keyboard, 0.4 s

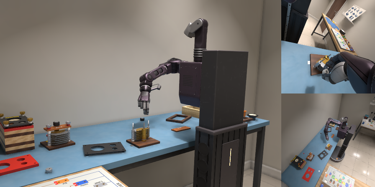R 37 315 1396, 0 100 1, -12 1 -99, 9, tips 13 30 105, 20 51 105, 5 50 106, -8 33 51, -17 31 48. Base. Camera 455, 0 15 99, 100 -1 0

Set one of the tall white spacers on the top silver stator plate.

> d9 f3 s51 q10 x9
